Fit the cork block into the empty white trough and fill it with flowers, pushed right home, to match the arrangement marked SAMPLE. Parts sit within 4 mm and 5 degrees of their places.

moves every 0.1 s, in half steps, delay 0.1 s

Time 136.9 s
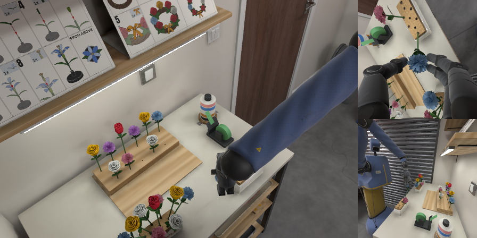C545 R527738409501589545505545411045t500465676i515531678m485535678e610598399

R508512503
R509514506
R513516508
R513514506
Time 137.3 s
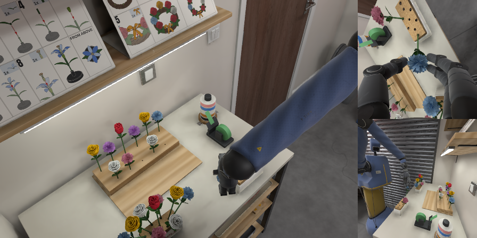C545 R529741410501589545505545411045t500465676i515531678m485535678e611600401

R509510506
R504506503e503504505
R502502498
hold
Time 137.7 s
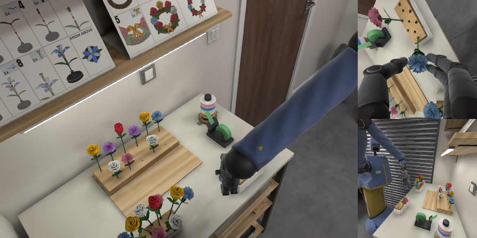C545 R531744412501589545505545411045t500465676i515531678m485535678e612601403

R500498498
hold
hold
hold
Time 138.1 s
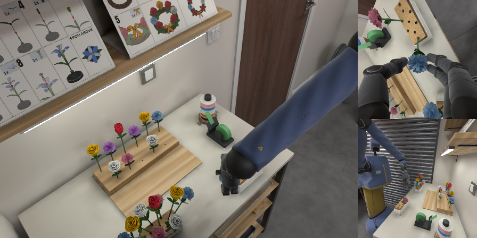C545 R531744412501589545505545411045t500465676i515531678m485535678e612601403

Rt500506499i500496499m500494499
R501496496t500501500i500499500m500499500
Rt500499500i500502500m500502500
R501494496t500498500i500503500m500503500
R498482489t500496500i500504500m500504500
R497468481t500494500i500508500m500505500
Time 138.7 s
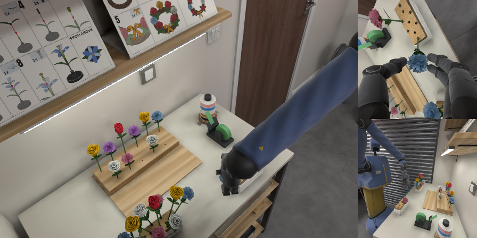C545 R531743412501589545505545411050t500463677i515534678m485538678e612601403

R493464480500500502500t500496500m500503500
R488464488500502502500m500501500
R467460502497506504500i500502500
R442454516493510507500t500498500i500502500m500501500e498496498
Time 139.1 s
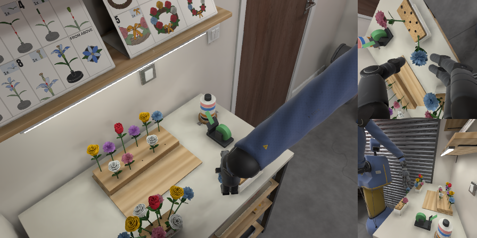C545 R529736409500590544504544410060t500459677i515540678m485541678e614597400

R428456527490516512500e495504503
R418456538489520514500
R414466545489520516500
R413472551489522518500
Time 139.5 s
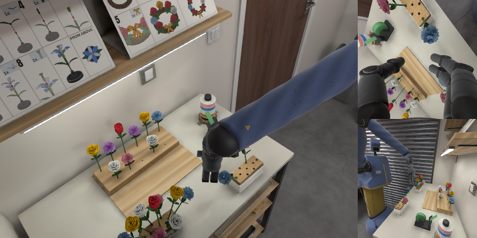C545 R510726418496593536486535408062t500457677i515542678m485542678e611599401

R414482558486522520500e480538529
R416490562486524520500e478542531
R419498563488524520500e475550534
R419504564488524522500e477556536
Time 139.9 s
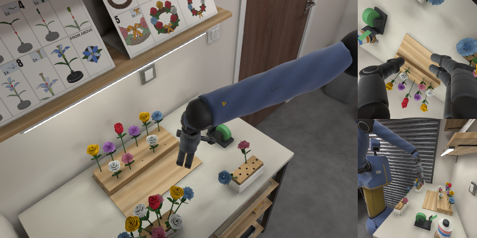C545 R493724430490596528467523409062t500457677i515542678m485542678e607605405

R423510567488524522500e475560538
R426516570488522520500e471564537
R428524572490520519500e467568535
R432530571490520519500e466568530
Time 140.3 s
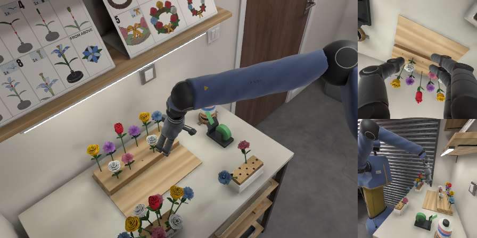C545 R474728448480596519447506415062t500457677i515542678m485542678e598621414

R434534571491518517500
R440538570494516513500
R451540558
R462536542501502504500
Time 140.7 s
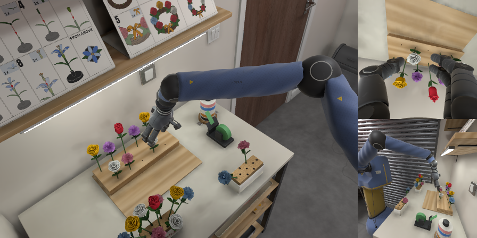C545 R462735462475595516438496422062t500457677i515542678m485542678e591631417

R475528524
R488522510
R496510501
hold
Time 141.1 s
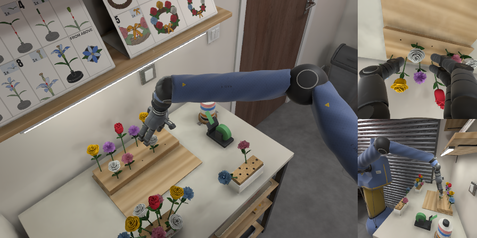C545 R458741467473595516438496422062t500457677i515542678m485542678e585639418

hold
hold
hold
R494510499
R492522501
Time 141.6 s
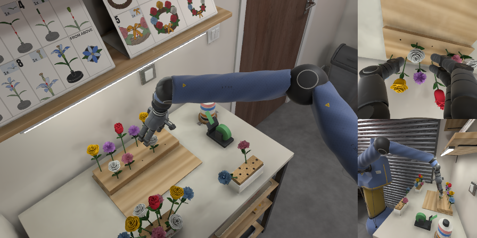C545 R457742467473595516438496422062t500457677i515542678m485542678e584640418

R489530502
R489530504t500504500i500496500m500496500e482524501
R491528504t500505500i500495500m500495500
R494520501t500505500i500495500
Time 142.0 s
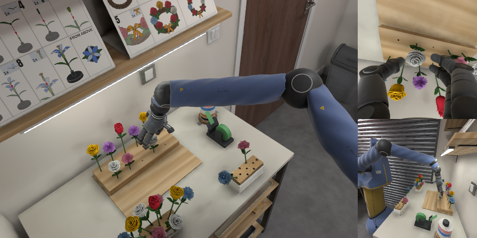C545 R455748468473595516438496422061t500457677i515541678m485541678e582643418

R496510497t500505500i500495500m500495500
R498500498t500505500i500495500m500495500
Rt500505500i500495500m500495500
Rt500505500i500495500m500495500
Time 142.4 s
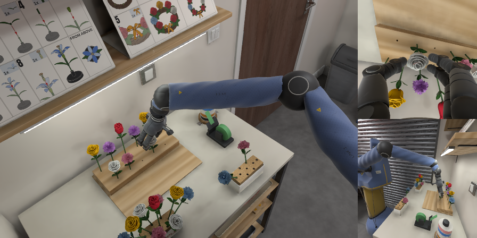C545 R455751469473595516438496422049t500464677i515535678m485535678e581645419

Rt500501500i500495500m500495500
Ri500500499m500495500
Rt500505499i500497499m500498499
Rt500511497i500494498m500496498
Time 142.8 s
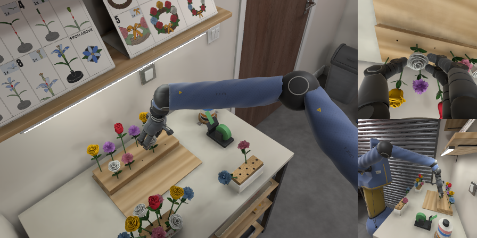C545 R455751469473595516438496422044t500465677i515532678m485531678e581645419

Rt500515496i500491498m500493498
Rt500512497i500490498m500492498
Rm500491498
hold
R499494496
R499480496
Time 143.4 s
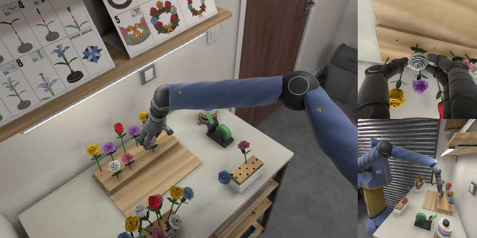C545 R455751469473595516438496422041t500468676i515532678m485531678e581645419

R501462496
R500452498
R503454496
R514464492
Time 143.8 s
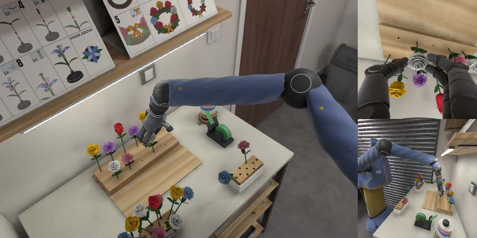C545 R455744469473595517438496422041t500468676i515532678m485531678e582642418

R531468487500498498500
R557466480497492495500e542468506
R578460474491486492500e554460506
R589460471490482488500
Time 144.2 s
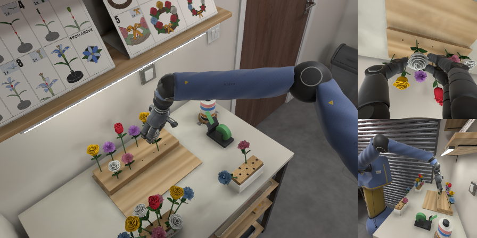C545 R462737467474595515440496420041t500468676i515532678m485531678e589635418

R593466470488478486500
R595470469487476483500
R597472469487474481500
R600476467485474481500
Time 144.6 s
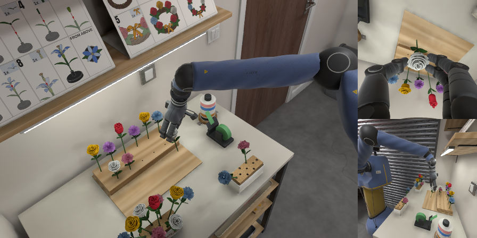C545 R482730460481598505453495412041t500468676i515532678m485531678e603626419

R598480465485474481500e529466487
R598486467485474481500e525466484
R598492465487476483500e525470486
R598500465487478483500
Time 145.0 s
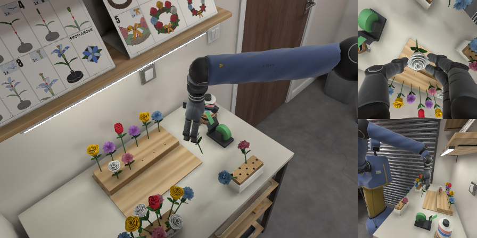C545 R505726453494600493470491405041t500468676i515532678m485531678e613617417

R598508465489480484500
R589522468490484488500
R577532469494488491500
R555536478
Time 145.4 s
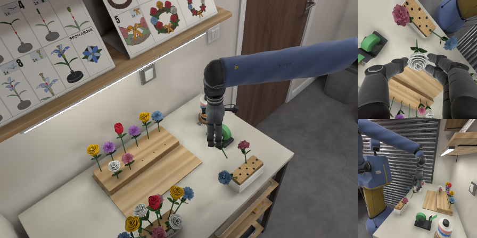C545 R529729445505599485484486402041t500468676i515532678m485531678e627613416

R529530487
R510516492
hold
hold
